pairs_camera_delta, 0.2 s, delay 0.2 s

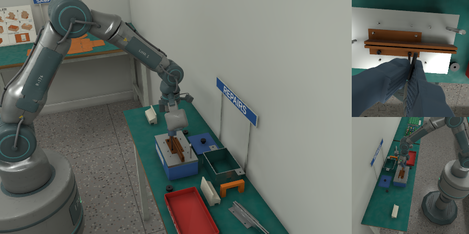R -14 57 1285, 2 85 53, 8 52 -85, 3. Base. Camera 898, -3 -85 -53

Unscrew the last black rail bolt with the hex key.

position x=-1 y=+0 z=-2 rotation rx=+1.2 ry=+32.6 rz=+20.4 grip=-3
